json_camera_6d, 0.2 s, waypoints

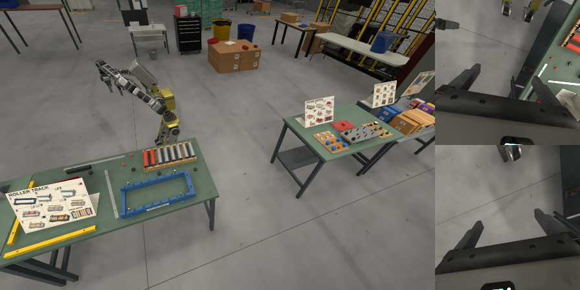R -1004 -567 1923, -3 71 71, 20 70 -69, 110. L -948 -506 1612, -4 70 71, 44 65 -62, 110. Base. Camera 1314, 3 -70 -71
{"right": {"position": [-1.004, -0.567, 1.923], "rotation": [0.980, -0.121, 0.159, 0.198, 0.697, -0.689], "gripper": 0.110}, "left": {"position": [-0.948, -0.506, 1.612], "rotation": [0.896, -0.291, 0.335, 0.443, 0.647, -0.621], "gripper": 0.110}, "base": [0.000, 0.000, 0.000]}

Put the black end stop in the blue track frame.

{"right": {"position": [-1.004, -0.566, 1.923], "rotation": [0.980, -0.122, 0.158, 0.198, 0.698, -0.688], "gripper": 0.110}, "left": {"position": [-0.949, -0.505, 1.612], "rotation": [0.896, -0.292, 0.334, 0.443, 0.647, -0.621], "gripper": 0.110}, "base": [0.056, -0.001, -0.036]}
